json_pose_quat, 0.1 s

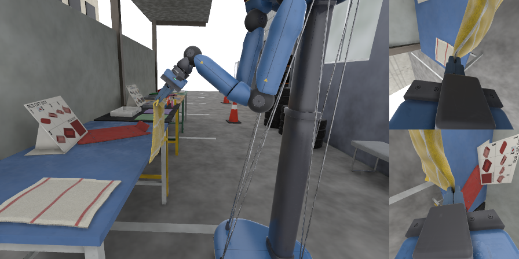R 533 -111 1127, 61 2 -79, 79 -1 61, 6. L 531 90 1127, 62 2 -79, -79 0 -62, 4. Base. Camera 374 966 1232, 1 -97 -26, -100 -1 3
{"right": {"position": [0.533, -0.111, 1.127], "rotation": [0.222, 0.668, 0.669, 0.238], "gripper": 0.006}, "left": {"position": [0.531, 0.090, 1.127], "rotation": [0.238, -0.671, 0.666, -0.222], "gripper": 0.004}, "base": [0.000, 0.000, 0.000]}

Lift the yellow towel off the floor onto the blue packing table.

{"left": {"rotation": [0.239, -0.671, 0.665, -0.223], "gripper": 0.000}, "base": [0.001, 0.000, 0.000]}
